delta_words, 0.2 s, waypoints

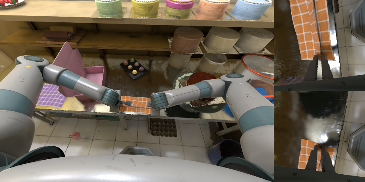R 112 648 322, 4 94 35, -9 35 -93, 12. L -118 648 342, 3 94 35, -8 35 -93, 12. Base. Head 3 54. Camera 671, 0 81 58, 100 0 0

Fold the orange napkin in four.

R left 1 up 1 near 4 tipnear 7 tipleft 1 open 5 L up 2 near 4 tipnear 7 tipleft 1 open 8 B500500500
